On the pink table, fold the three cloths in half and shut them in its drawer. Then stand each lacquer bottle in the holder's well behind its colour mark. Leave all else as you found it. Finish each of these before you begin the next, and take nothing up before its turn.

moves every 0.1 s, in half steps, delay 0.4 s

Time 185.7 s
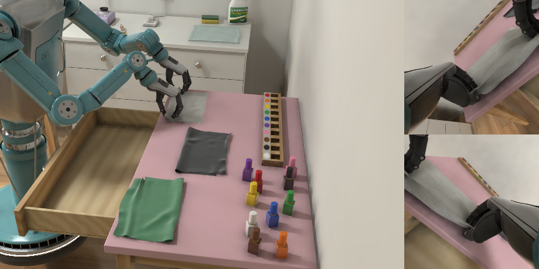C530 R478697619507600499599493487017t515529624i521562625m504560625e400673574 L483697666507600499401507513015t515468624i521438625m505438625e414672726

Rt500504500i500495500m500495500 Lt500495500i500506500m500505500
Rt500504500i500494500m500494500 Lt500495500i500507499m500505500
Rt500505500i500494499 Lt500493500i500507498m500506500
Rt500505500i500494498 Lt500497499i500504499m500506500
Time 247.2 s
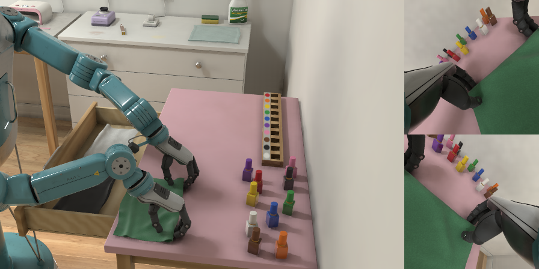C530 R484697469500600500599500487028t515526624i522568625m504568625e390658454 L489697517500600500401500513027t515474624i521433625m504433626e420642579

Rt500503500i500496500m500496500 Lt500495500i500506500m500506500
Rt500503500i500496500m500496500 Lt500495500i500506500m500506500
Rt500503500i500496500m500495500 Lt500494500i500506500m500506500
Rt500504500i500496500m500495500 Lt500494500i500506500m500506500
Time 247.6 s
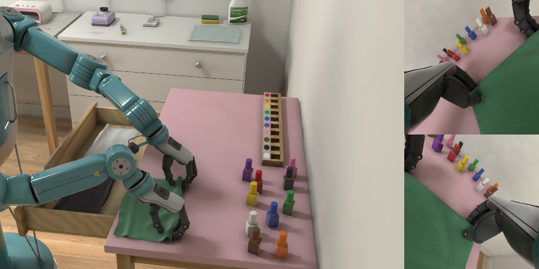C530 R484697469500600500599500487020t515529624i521563625m504564625e390659454 L489697517500600500401500513016t515470625i521439626m504440626e419642579

Ri500495500m500495500 Lt500493499i500507499m500506499
Rt500504500i500495500m500495500 Lt500493499i500507498m500506499
Rt500504500i500495500m500495500
Rt500504500i500495500m500495500 Lt502482494i498511495m501507496
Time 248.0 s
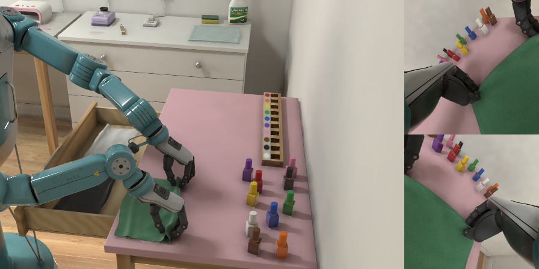C530 R484697469500600500599500487011t515532624i522558625m504558625e390659454 L489697517500600500401500513004t515466625i521446626m504447626e419642579

Rt500504500i500495499m500495500 Lt504468486i497520490m501512493
Rt500505500i499494499m500495500 Lt506458477i496528485m502516490
Rt500506500
Rt500509497i499494498m500496498
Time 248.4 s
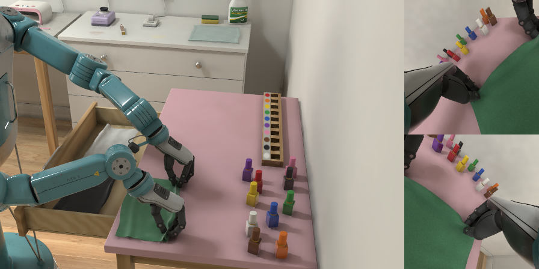C530 R484697469500600500599500487003t515536624i522554626m504553625e390659454 L489697517500600500401500513000t515464626i522450626m504449627e420642579

Rt502525490i498483493m501490494 Lm503515491
Rt504538480i497474487m501485491
Rt505542477i497472485m501484491
Ri497473485
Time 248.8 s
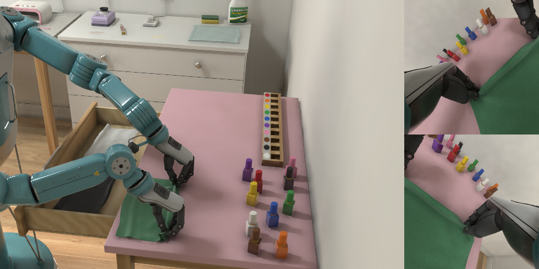C530 R484697469501600500599499487000t515537626i521551626m504550627e390658454 L489697517500600500401500513000t513462625i521453625m503451626e420642578

hold
hold
hold
hold
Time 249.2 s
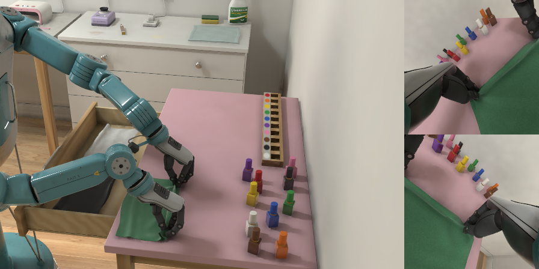C530 R484697470500600500599500487000t516537625i521549625m504548625e390658454 L489697517500600500401500513000t513462625i522453625m504451626e419642578

Rt505542477
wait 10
R500500500 L500500502e504494502
R500496500 L500498502e506490505
R500490500 L500492502e507490507
R500486500 L500486502e507490507
R498482500 L498482502e509486511
R496478500 L496478500e509484509
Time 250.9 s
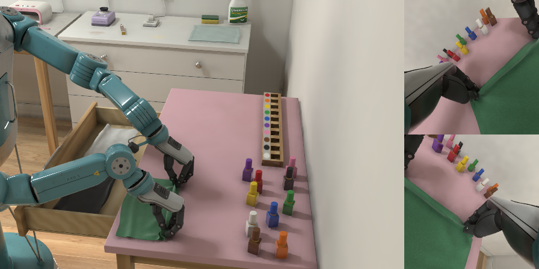C530 R484697469500600500599500487000t516538625i521549625m504547625e390658454 L489697517500600500401500513000t513462625i522453625m504451626e420642579

R494476499 L496478502e509484511
R494476499 L496476502e509484511
R496482500 L494482501e507488509
hold
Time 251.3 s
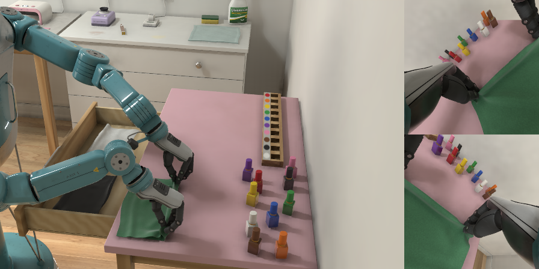C530 R484695470500600500599500487000t516538625i521549625m504546625e391658453 L489694517500600500401500513000t513461624i522453625m504451626e421639580

L500498500
hold
hold
hold
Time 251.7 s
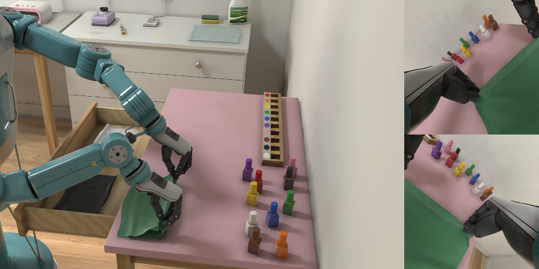C530 R483690470501600500599499487000t516538625i521549625m504546625e390657452 L487690518500600500401500513000t513461624i522453625m504451626e423636583

R494490499 L494488499500500498500
R488478499500500498500 L490478501e509486517
R484470501500500496500 L486472503498500496500e514478523
R484470501499500494500 L484470501498500496500
R484466501499500494500 L482468502500500496500
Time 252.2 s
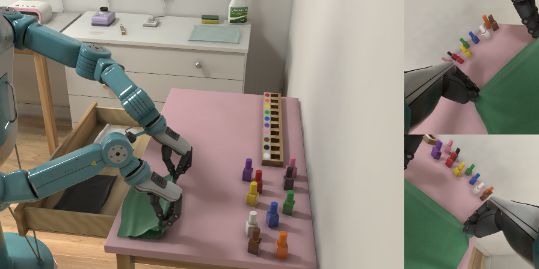C530 R483690470500600500599500487000t516538625i521549625m504546625e391657452 L488690518500600500401500513000t513461624i522453625m504451626e423636583

R480464502501500494500 L480464502501500494500
R478462504501500494500 L479460506499498494500
R475460506499500494500 L477460506499500494500
R475456508499498494500 L475458508501500494500
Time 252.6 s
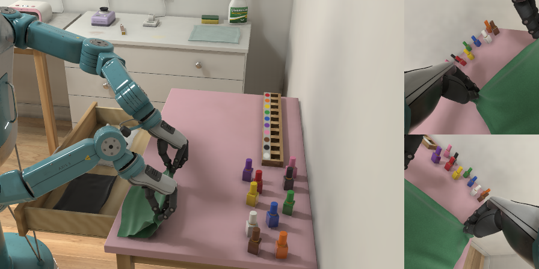C530 R480684470503600499599497487000t516538625i521549625m504546625e389657449 L485684518503600499401503513000t513461624i522453625m504451626e425633587

R473454508499500494500e492488481 L475452510501500494500
R471450511501500494500 L475446512499500494500
R469448513499500494500 L473446514499500494500e508472525
R468452517499500494500 L472452518501500492500e508472527
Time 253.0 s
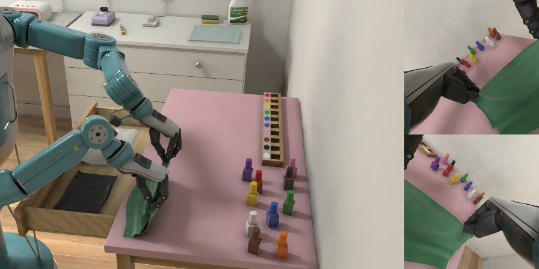C530 R476676471508600499599492487000t516538625i521549625m504546625e386657446 L481676518508600499401508513000t513461624i522453624m504451626e427630592

R468458519501500494500 L470460521501500494500
R466472523501500494500 L468474523499500494500
R465486527498500496500 L469486529
R467494537498500496500 L468494539500500496500
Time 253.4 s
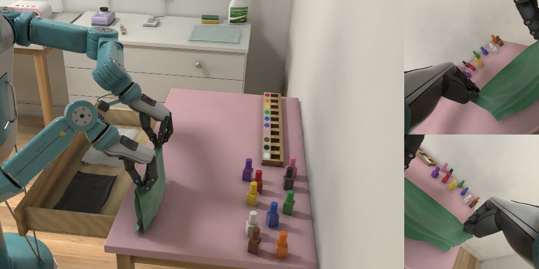C530 R470665473513599498598487487000t516538625i521549625m504546625e384655442 L475665521513599498402513513000t513461624i522453625m504451626e428626597

R468496547 L468496547
R467498553500500498500 L469498553500500496500
R469498557500500496500 L471498558
R471498558498500496500 L471500558500500498500e493498556
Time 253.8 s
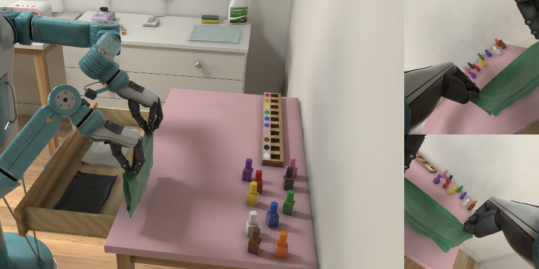C530 R463659478518598498597482487000t516538625i521549625m504546625e384655442 L469659526518598497402518513000t513462625i522453624m504451626e429623604

R473500556 L471502556500500498500e491496553
R473506552 L473506554
R473512550 L473514552t507459477
R475520550 L476522548502500502500
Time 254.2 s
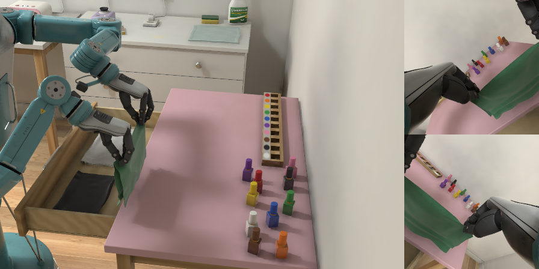C530 R457658487520598498597480487000t516538625i521549625m504546625e385658445 L463658535521598497403521513000t513462625i522453624m504451626e429624615

R478528544 L478528544
R485532533502500502500 L487532533502500504500
R492534521502500504500 L494532520
R499536512 L499534510502500504500
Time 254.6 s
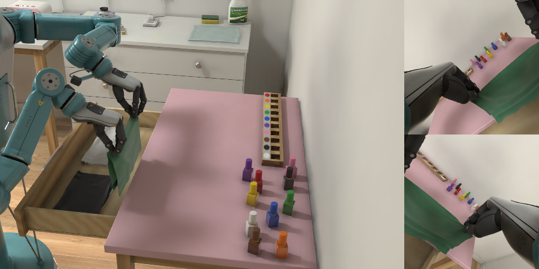C530 R450659500522598497597478487000t516538625i521549625m504546625e388660452 L456659548522597496403522513000t513461624i522453624m504452626e426625626

R501538506500498504500 L501536506
R502538502501498506500e488506495 L504538504500498504500
R502538502501500506500 L502538502499500506500
R504536500 L502536502
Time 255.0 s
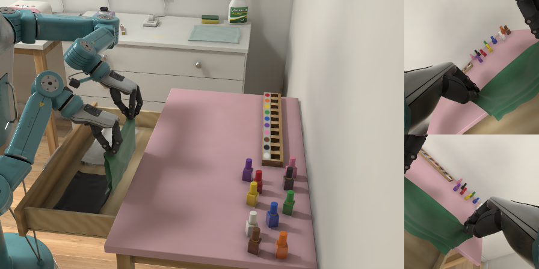C530 R447666508520598497597479487000t516538625i521549625m504546625e388664456 L453666555520598497403521513000t513461624i522453624m504451626e423628634

R502532500500500502500 L502532502502500502500
R502518498 L502518500
R500506498 L500506500500500502500
hold
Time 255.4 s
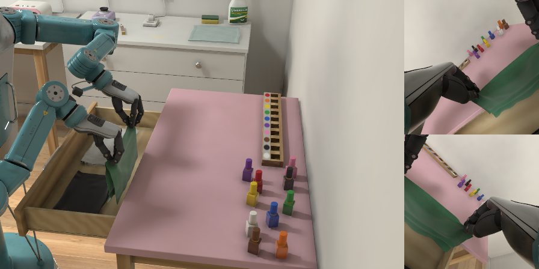C530 R447674509517599498598483487000t516538625i521549625m504546625e385666456 L453674556517599498402517513000t513461624i521453624m504451626e422632635

hold
hold
hold
hold
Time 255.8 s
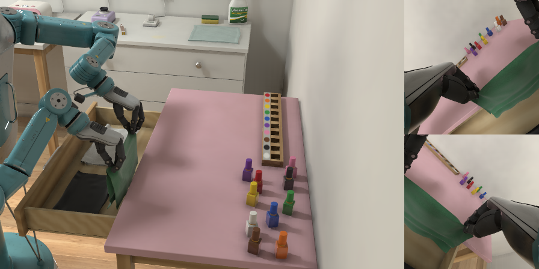C530 R447678509516599498598484487000t516538625i521549625m504546625e384668456 L453678556515599498402516513000t513461624i521454624m504451626e422634635

hold
hold
hold
hold
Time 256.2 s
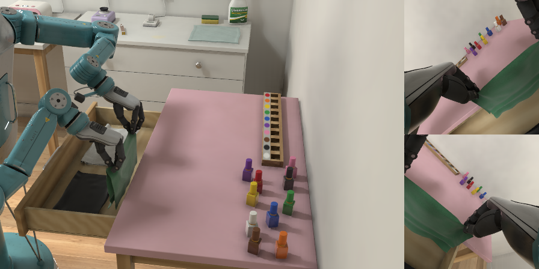C530 R447678509516599498598484487000t516538625i521549625m504546625e383668456 L453678557515599498402515513000t513461624i521454624m504451626e422634635

hold
hold
R506508499 L506508499
R512514499500500502500 L512514499
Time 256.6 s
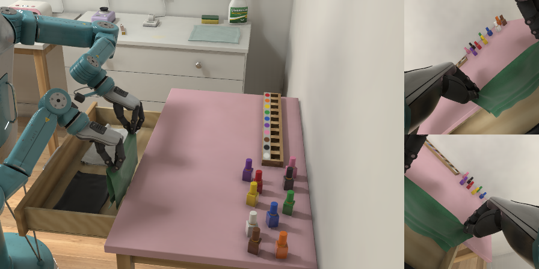C530 R447678509516599498598484487000t516538625i521549625m504546625e383668456 L453678557515599498402515513000t513461624i521454624m504451626e422634635

R514520497 L514518499
R512522497 L512520499500500502500
R508526499 L510524499
R506528499502500502500 L506526499
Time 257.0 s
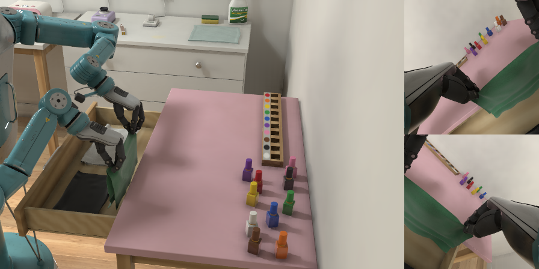C530 R447678509516599498598484487000t516538625i521549625m504546625e383668456 L454678556515599498402515513000t513461624i521454624m504451626e422635635

R502530500 L500528500500500502500
R496530500500500502500 L494528501
R490530501500500502500 L488528503502500502500
R484528503500500504500 L482524502502500502500
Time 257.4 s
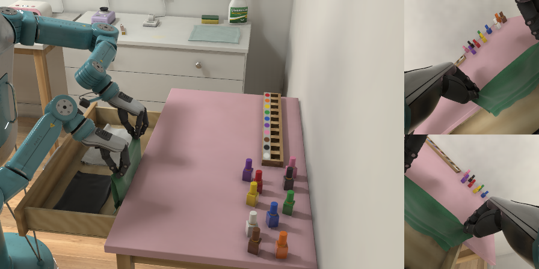C530 R450683508515599498598485487000t516538625i521549625m504546625e382669456 L456683556514599498402514513000t513461624i521454624m504451626e421637634

R480522502 L478518502500500502500
R476516502 L476512504500500502500
R474512504502500502500 L476510504500500502500
R472510503e489502491 L474510504500500502500
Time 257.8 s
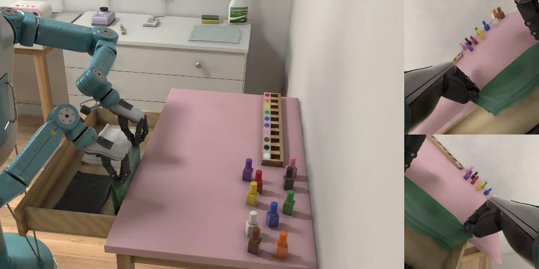C530 R450690508513599498598487487000t516538625i521549625m504546625e380671456 L455689556513599498402513513000t513461624i521454624m504451626e420640634

R472508503500500502500e489502491 L471508505502500504500
R470506503500500502500 L469506505
R470506503 L472504503
R472504503500500502500 L474502504
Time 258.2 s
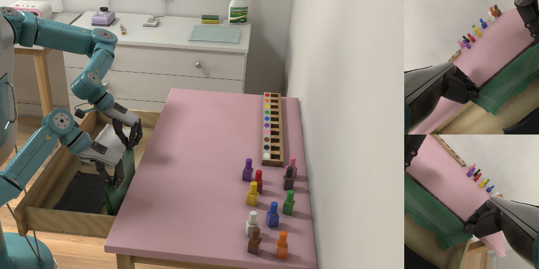C530 R445694509511599499599489487000t516538625i521549625m504546625e376673455 L450692557511599498402511513000t513461624i521454624m504451626e419642635

R474502502 L474502504500500502500e500500502
R476500502500500502500 L478502504
R486502501 L488500503
hold
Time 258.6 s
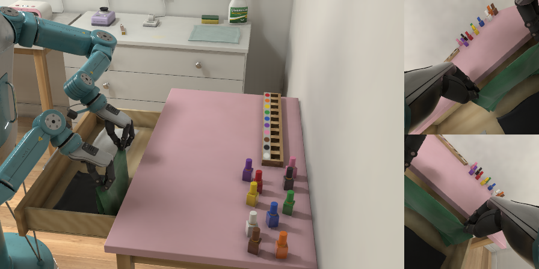C530 R439695510510599499599490487000t516538625i521549625m504546625e374674454 L445693558510600499401510513000t513461624i521454624m504451626e418644635

R500500500 L500500500
hold
hold
hold
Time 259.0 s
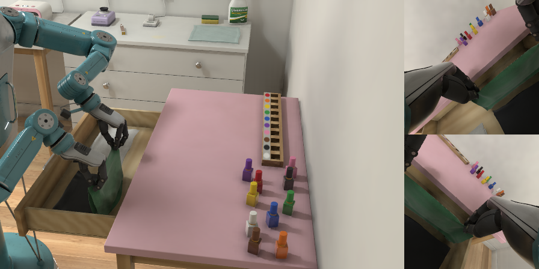C530 R433695510509600499599491487000t516538625i521549625m504546625e372676454 L440694558509600499401509513000t513461624i521454624m504451626e418644636

hold
hold
R492504501 L492502501
R484508503 L484506503
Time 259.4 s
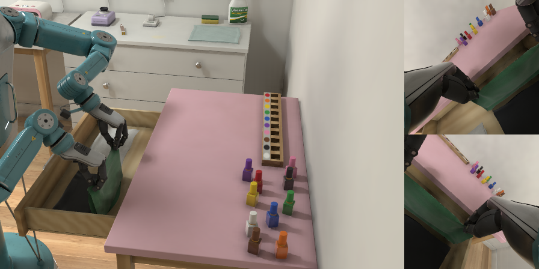C530 R433695511509600499599491487000t516538625i521549625m504546625e372676454 L440694558509600499401509513000t513461624i521454624m504451626e418644636

R480510502 L478510504
R478512502 L474512504
R474516502 L474514504
R474516504 L472518503
